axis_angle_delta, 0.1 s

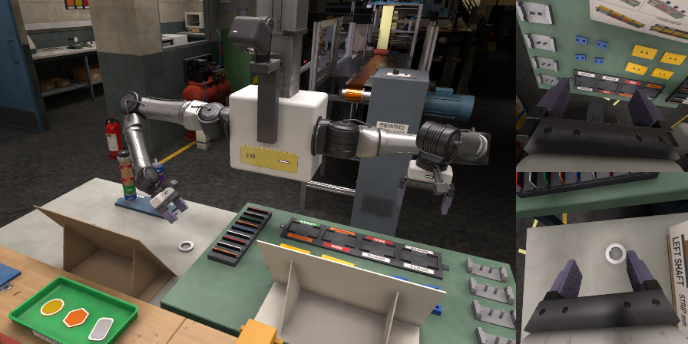R 194 -317 133, -7 68 -73, 100 9 0, 72. L 250 480 405, 0 0 -100, 0 -100 0, 94. Base. Camera 1129 382 865, -83 -34 -44, -38 92 2

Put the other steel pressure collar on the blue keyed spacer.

right position: 1.9 2.6 -4.4; rotation: 0.33 -0.09 -0.94 3.7
left position: 0.0 0.0 0.0
